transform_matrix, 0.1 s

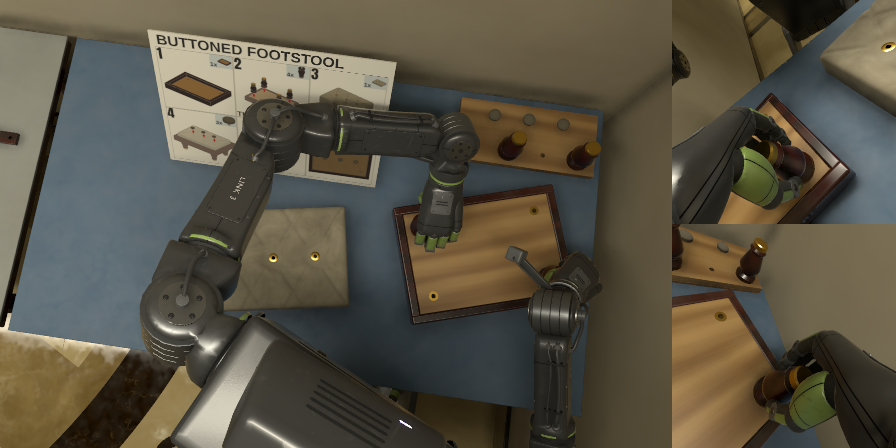R 447 -229 84, 0 0 -100, 94 -34 0, 36, tips 15 23 124, 21 73 125, 4 74 125, -12 68 122, -28 70 109. L 397 26 81, -1 0 -100, 89 45 -1, 37, tips 15 -22 124, 21 -74 125, 3 -73 125, -12 -68 122, -28 -70 109. Base. Camera 129 47 1236, 15 10 -98, 55 -83 0
right matrix: 0.335 0.942 -0.002 0.447 0.942 -0.335 0.002 -0.229 0.001 -0.002 -1.000 0.084; gripper: 0.036; thumb: 0.015 0.023 0.124; index: 0.021 0.073 0.125; middle: 0.004 0.074 0.125; ring: -0.012 0.068 0.122; little: -0.028 0.070 0.109
left matrix: -0.454 0.891 -0.006 0.397 0.891 0.454 -0.003 0.026 0.000 -0.006 -1.000 0.081; gripper: 0.037; thumb: 0.015 -0.022 0.124; index: 0.021 -0.074 0.125; middle: 0.003 -0.073 0.125; ring: -0.012 -0.068 0.122; little: -0.028 -0.070 0.109
base: 0.000 0.000 0.000

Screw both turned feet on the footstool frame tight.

right matrix: 0.738 0.674 0.012 0.449 0.674 -0.738 -0.010 -0.231 0.002 0.016 -1.000 0.085; gripper: 0.021; thumb: 0.016 0.035 0.122; index: 0.020 0.065 0.124; middle: 0.005 0.070 0.124
left matrix: 0.018 1.000 -0.007 0.397 1.000 -0.018 0.001 0.027 0.001 -0.007 -1.000 0.082; gripper: 0.022; thumb: 0.016 -0.037 0.120; index: 0.021 -0.063 0.124; middle: 0.004 -0.068 0.124
